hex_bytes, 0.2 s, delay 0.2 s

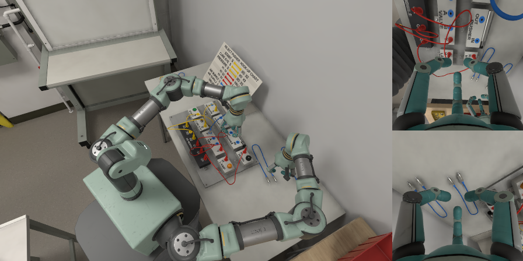R 387 920 416, 0 100 0, -73 0 69, 29, tips 0 -22 132, 20 11 132, -19 11 132. L 171 834 580, 0 100 0, 51 0 86, 28, tips 0 22 146, 19 -11 146, -19 -11 146. Base. Camera 1044, 0 82 57, 100 0 0

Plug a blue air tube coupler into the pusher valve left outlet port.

7FE8009F38187F7795CC0800800800800800800800800800800800800800800800CCB800800800800800800800800800800800800
